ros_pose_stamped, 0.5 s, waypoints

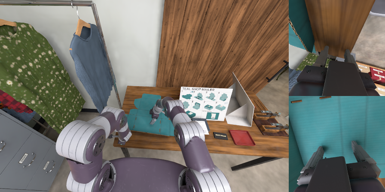R 550 -24 18, 0 26 -97, 100 0 0, 93. L 342 210 26, 22 30 -93, -97 10 -20, 54. Base. Camera 20 6 906, 67 5 -74, 7 -100 0
right_pose: {position: {x: 0.5504, y: -0.0238, z: 0.0180}, orientation: {x: -0.701, y: -0.702, z: -0.094, w: 0.091}}
right_gripper: {position: 0.0932}
left_pose: {position: {x: 0.3425, y: 0.2097, z: 0.0264}, orientation: {x: -0.672, y: 0.716, z: 0.033, w: 0.187}}
left_gripper: {position: 0.0537}
base: {forward: 0.0000, left: 0.0000, turn_left: 0.000}

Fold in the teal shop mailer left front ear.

right_pose: {position: {x: 0.5474, y: -0.0233, z: 0.0117}, orientation: {x: -0.700, y: -0.702, z: -0.096, w: 0.090}}
right_gripper: {position: 0.0940}
left_pose: {position: {x: 0.4222, y: 0.1971, z: 0.0253}, orientation: {x: -0.662, y: 0.733, z: -0.002, w: 0.155}}
base: {forward: 0.0004, left: 0.0009, turn_left: 0.001}
